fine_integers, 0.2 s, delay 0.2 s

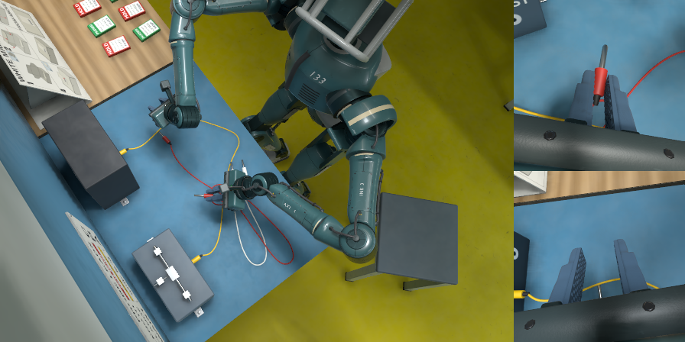R 515 -152 945, 24 -67 -71, -94 -34 0, 32. L 472 174 914, 64 -31 -71, -44 -90 0, 13. Base. Camera 613 500 2227, -22 -25 -94, -90 41 10
51546,-15163,94548,20870,-14733,8706,3205,47195,17416,91359,26846,-6158,11096,1251,0,0,0

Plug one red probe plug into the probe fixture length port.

51197,-6116,90786,20922,-14715,8575,3205,47859,28743,90137,28643,-1535,11779,39,12,1,2
